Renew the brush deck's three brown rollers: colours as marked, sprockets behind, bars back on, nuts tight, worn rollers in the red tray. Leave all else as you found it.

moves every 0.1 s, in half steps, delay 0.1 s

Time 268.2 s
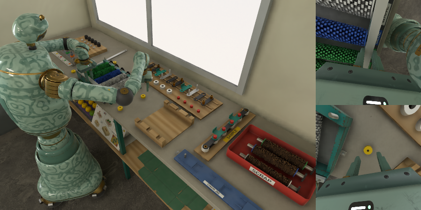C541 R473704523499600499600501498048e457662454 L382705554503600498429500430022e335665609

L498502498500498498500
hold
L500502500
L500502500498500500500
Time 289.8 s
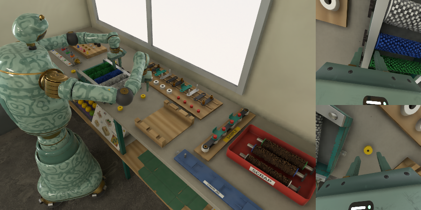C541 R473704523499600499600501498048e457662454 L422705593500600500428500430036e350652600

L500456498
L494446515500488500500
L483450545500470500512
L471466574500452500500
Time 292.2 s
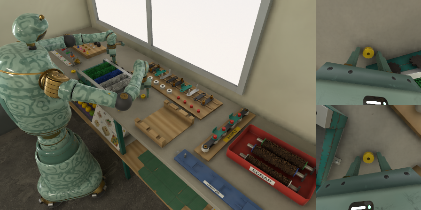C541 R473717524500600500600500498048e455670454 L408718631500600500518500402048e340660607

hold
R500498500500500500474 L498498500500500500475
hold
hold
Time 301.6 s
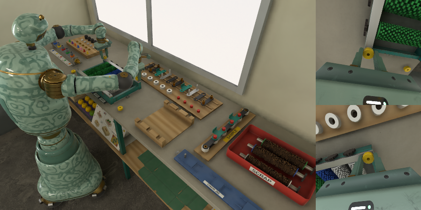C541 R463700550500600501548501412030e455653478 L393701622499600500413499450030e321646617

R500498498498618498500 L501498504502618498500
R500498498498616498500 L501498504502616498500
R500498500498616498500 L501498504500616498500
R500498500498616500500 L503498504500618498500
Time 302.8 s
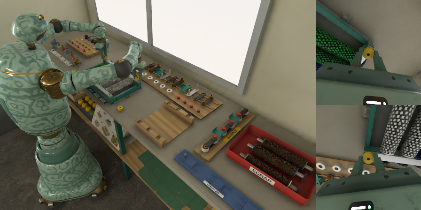C541 R463700550500600500419500559030e455636478 L393701622499600501557500583030e322636616

R502498500500616498500 L504498499498618498500
R502498498500618498500 L502498500498618500500
R502498498500618498500e489462510 L502498498500616500500
R502498498500610498500 L502498498500610498500
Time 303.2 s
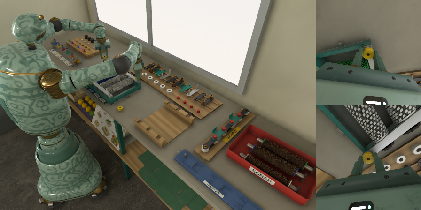C541 R463700550500600500495500600030e453629480 L393701622500600500600500508030e322634616

R502498498500568498500 L502498498500570500500
R502498498500524498500 L502498498500526500500
hold
hold
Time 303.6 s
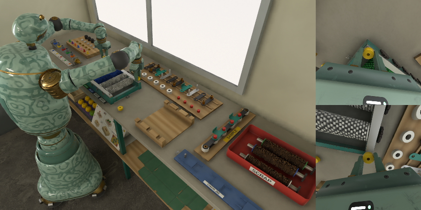C541 R463700550500600500536500593030e452627480 L393701622500600500594501466030e323633616

R502498500500450500510 L500498498500450500510
R502498500500400500509 L500498498500400500509
R502498498500382500500 L500500500500382500500
R498500498500382500500 L498500500500382500500
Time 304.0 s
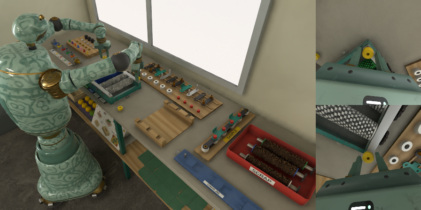C541 R463700549500600500490500599039e454631479 L393701622500600500599500513039e323634616

R498500500500380500500 L498500500500380500500
R498498500500382500500 L500498498500382500500e494516503
R500500498500382500500 L500498498500382500500
R498500498500382500500 L500500498502384500500
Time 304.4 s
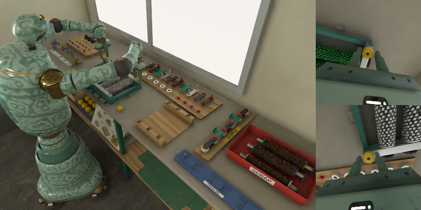C541 R463700549500600500415500553039e455638478 L393701622500600500551500586039e322638617

R498500500500384500500 L500500498500384500500
R498498500500384500500 L498498500500382500500
R500498500500382500500e502520498 L498498500500382502500
R500500498500382500500 L500500498500382502500
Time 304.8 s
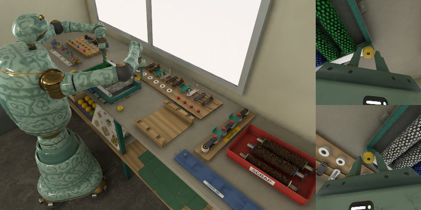C541 R463700550500600500406500467039e455644478 L393701622500600500465500594039e322640617

R498500498500384500500 L500500498500382500500
R498498500500384500500 L500498500502384500500
R498500500500380500500 L498498498500382502500
R498500500500382500500 L500498498500384500500
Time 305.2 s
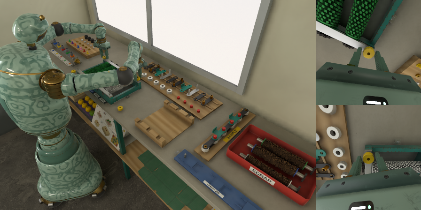C541 R463700550500600500466500406039e455649478 L393701622500600500405500531039e322643617

R498500498500382500500 L500500500500382500500
R498498498500384500500 L498500500500384502500
R500498500500382502500 L498500498500382502500e502526498
R500500500500382502500 L500498498500382500500
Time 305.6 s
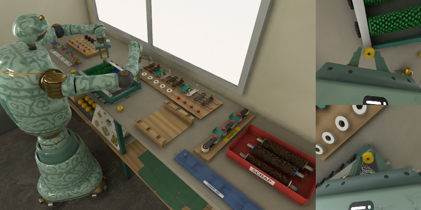C541 R463700549500600500553500415039e455655478 L393701622500600500416500446039e321648617

R500500498500382500500 L500500498500382500500
R498500498500382500500 L500500498500382502500
R498500500500384500500 L500500498500382502500
R500500500500390500500 L500498500500390500500
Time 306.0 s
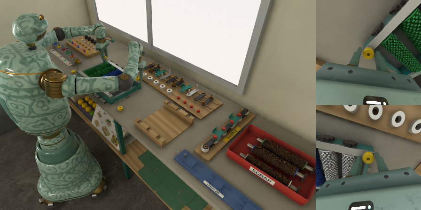C541 R463700549500600500599500488039e453661480 L393701622500600500490500400039e322653617

R500498498500428500500 L498498498500428500500
R498498498500478500483 L498500498500478500483
R498500500500540500500 L500500498500542500500
R498500500500592500500 L500500500500592500500
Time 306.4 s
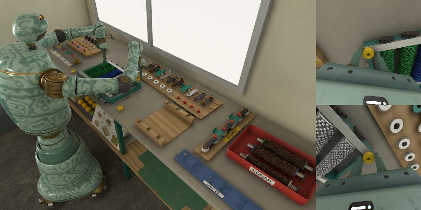C541 R463700549500600500597500525030e453662480 L393701622500600500527500404031e322654617

R500500500500614500500 L500500500500612500500
R500500500500618500491 L500500500500618500500
R500500500500620498500 L500500500500620498500
R500500500500618498500 L500500500500618498500
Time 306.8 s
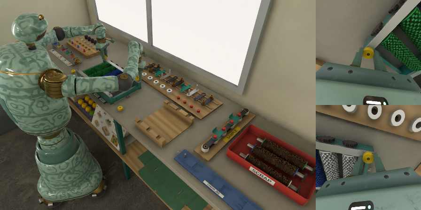C541 R463700549500600500583500444030e454656478 L393701622499600500446500416030e322649617

R500500500500618498500 L500500502500618500500
R500500500500616498500 L500500502500616500500
R500500500498620498500 L500500502500618498500
R500500500498618498500 L500498502500618498500
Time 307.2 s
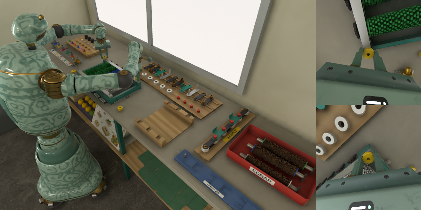C541 R463700550500600501508501400030e455651478 L393701622499600500401499489030e321645617

R502500500498618498500 L500498502502620498500
R502500498498618498500 L502498502502618498500
R502498498498618500500 L502498502500618498500
R502498498498618500500 L502498502500618498500
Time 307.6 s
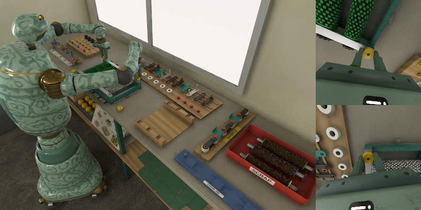C541 R463700550500600501427500432030e455645477 L393701622499600500430500572030e322641617

R502498498498616500500 L502498502500616498500
R502498498498618500500 L502498502500618498500
R502498498498616500500e497466505 L502498502500616498500
R502498498498616500500 L502498502500616498500
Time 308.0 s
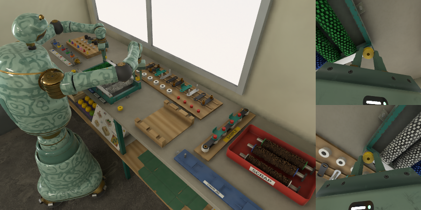C541 R463700550500600501401500514030e455639478 L393701622499600500512500599030e322638617

R502498498498618500500 L502498502500618498500
R502498498500620498500 L502498500498620498500
R502498498500618498500 L502498500498618498500
R502498498498616500500 L502498500500616500500
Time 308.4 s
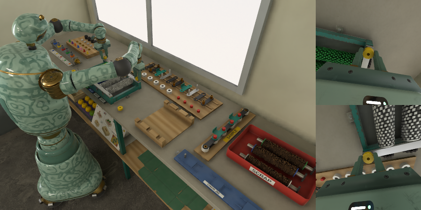C541 R463700550500600501449500586030e454633479 L393701622500600500585500553030e322636616

R502498498498618500500 L502498500500618500500
R502498498500610498500e489466510 L502498500500610500500
R502498498500568498500 L502498500500568500500
L500498500500524500500
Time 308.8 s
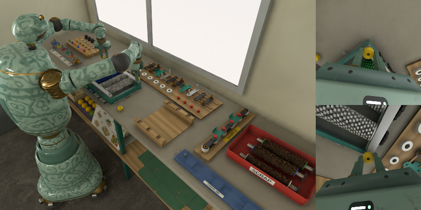C541 R463700550500600501529500596030e452627480 L393701622500600500597500474030e323634616

R502498500498504498500
hold
hold
R502498498500448500510 L500498500500450500510
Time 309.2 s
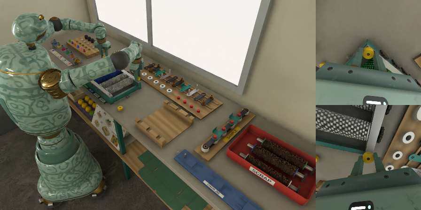C541 R463700550500600500534500594030e452627480 L393701622500600500595500469030e323634616

R502498498500398500509 L500498500500400500509
R498500498498382500500 L500500498500384500500
R498498500498382500500 L500500498500384500500
R498498500500384500500 L500498498500384500500
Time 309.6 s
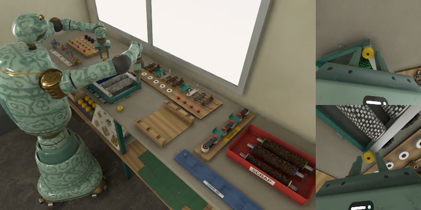C541 R463700549500600500464500593039e454634479 L393701622500600500592500538039e322635616

R498500500500382500500 L500498500500382500500
R500500498500384500500 L498500498500382502500
R500500498500382500500 L500500498500382502500
R500500500500382500500e502520498 L500498498500384500500
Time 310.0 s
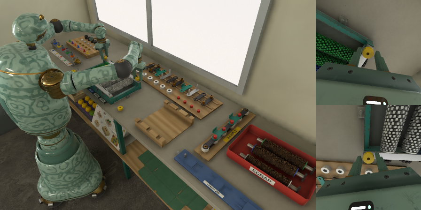C541 R463700549500600500404500529039e455640478 L393701622499600500527500596039e322638617

R498500500500384500500 L500498500502384500500e494518503
R498498500500384500500 L498500500502382500500
R498498498500384500500 L498500498500382500500
R498500498500384500500 L500498498500384500500
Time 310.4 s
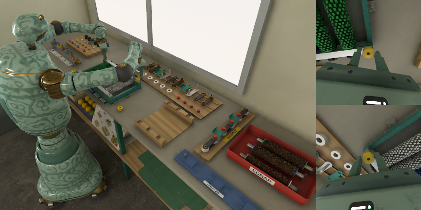C541 R463700550500600500417500444039e455645477 L393701622500600500442500581039e321641617

R498500500500382500500 L500500498500382502500
R500498500500382500500 L500500500500382500500
R500500500500382502500 L500500500500382500500
R498500498500382502500 L498498498500382500500
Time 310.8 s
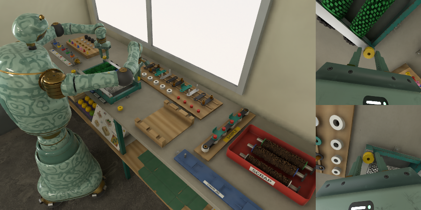C541 R463700549500600500492500400039e455651478 L393701622500600500400500505039e321645617

R498500498500384500500 L498498498500384502500
R498498498500384500500 L498498500500384502500
R500498500500384500500 L500500498500384500500
R500500500500384500500 L500500498500384500500
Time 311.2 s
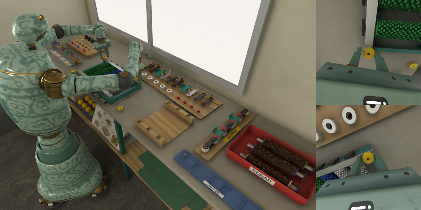C541 R463700549500600500573500431039e454657479 L393701622500600500433500425039e321649617

R498500500500382500500 L500500498500382502500
R498500500500382502500 L500498498500382502500
R500500498500390502500 L500500498500390500500e502528498
R500498498502430500500 L500500500500430500500
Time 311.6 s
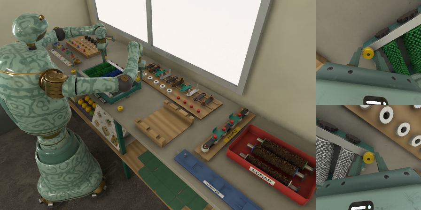C541 R463700550500600500599500514039e453662480 L393701622500600500516500401039e322654617

R498498500500478500483 L498500500500480500483
R500498500500542500500 L498498498500542500500
R498498498500594498500 L498498498500592500500
R500498498500616498500 L498498498500616500500
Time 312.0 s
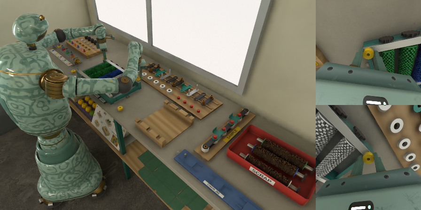C541 R463700550500600500599500511031e453661479 L393701622500600500514500401031e322653617

R500498498500618500500 L498498500500620498500
R500498498500618500500 L498498500500618498500
R500498498500618498500 L498498502500616500500
R500498498500618498500 L498498502500618500500
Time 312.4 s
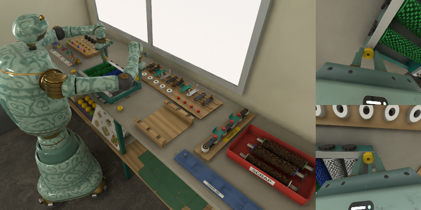C541 R463700550500600500571500429031e455655478 L393701622500600500431500428031e321648617

R500498498498616500500 L498498502502616500500
R500498498498618500500 L499498504502616500500
R500498498498618498500 L501498504500618498500
R500498498498618498500 L501498504500618498500
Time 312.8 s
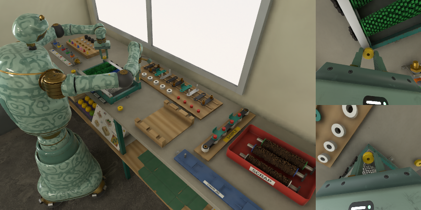C541 R463700550500600501488500401031e455650478 L393701622499600500400499509031e321644617

R500498498498616500500 L501498504502616498500
R500498498500616500500 L503498504502616498500
R500498498498616498500 L503498504502618498500
R500498500498616500500 L503498504499618496500
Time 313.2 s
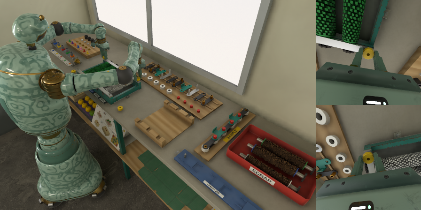C541 R463700550500600501416500447030e456644478 L393701622499600500444499583031e322640617

R500498500500618500500 L503498504499618496500
R500498498500620500500e497464505 L504498501500618498500
R500498498500618500500 L504498501500618498500
R500498498500618498500 L504498501500618498500
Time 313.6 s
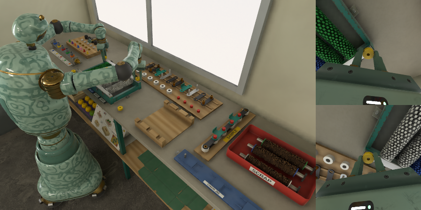C541 R463701550500600500406500533030e455638478 L393702622499600500530500595031e322637617

R500498500500616498500 L504498499500618498500
R502498500500618500500 L502498500500620498500
R502498500500618500500 L502498500498618498500
R502498498500618498500 L502498500498618498500
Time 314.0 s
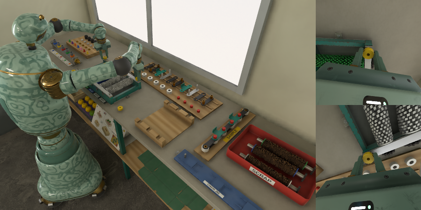C541 R463701550500600500466500594030e454632479 L393702622499600500593500536031e322635616

R502498498500610498500 L502498500500610500500
R502498498500568498500 L502498500500568500500
R502498498500524500500 L500498500500524500500
hold
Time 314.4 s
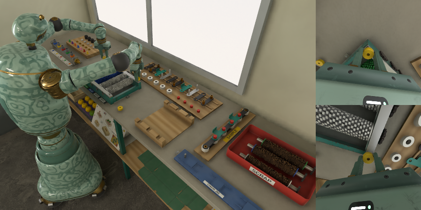C541 R463701550500600500529500596030e453629480 L393702622499600500596500473031e323634616

hold
hold
R500498498500500500500
hold
hold
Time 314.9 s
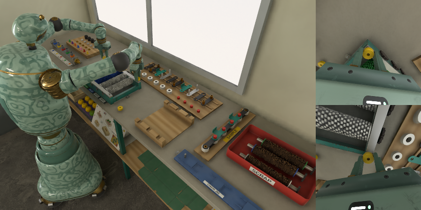C541 R463701550500600500530500595030e453629480 L393702622499600500596500473031e323634616

hold
R500498498500448498510 L500498498502450500510
R502498498500398500509 L500498498502400500509
R502498498500380500500 L500498498500384500500
R500500500500382500500 L500498500500384500500
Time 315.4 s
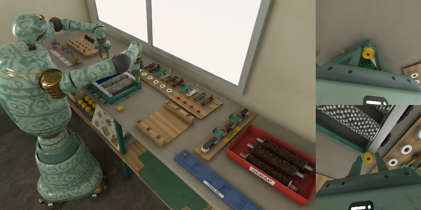C541 R463700549500600500482500598039e454633479 L393701622500600500598500521040e322635616

R498500500500384500500 L500500500500382500500
R498500500500384500500 L500500498500382500500
R498500498500382500500 L498500498500382500500
R498500498500382500500 L500498498500384500500
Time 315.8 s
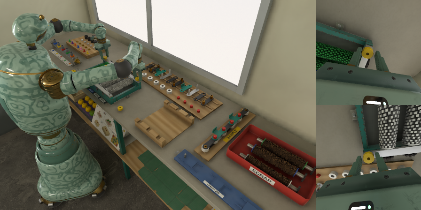C541 R463701550500600500412500547039e455640478 L393702622500600500545500589040e322637617

R498498500498382500500e500520500 L500498498500382500500
R500498500500382500500 L500498498500382502500
R498500500500384500500 L498500500500382502500
R498500498500384500500 L498500498502382500500
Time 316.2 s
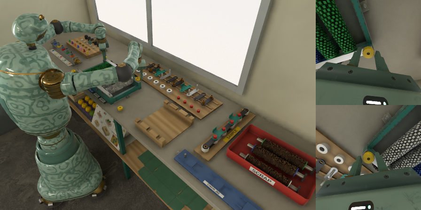C541 R463700549500600500408500460039e455645477 L393701622500600500458500591040e322640617

R498498500500382500500 L500498498502384500500
R500498500500382500500 L500498500500382500500
R500500498500384500500 L500500500500382500500
R498500498500382500500 L498500498500382500500
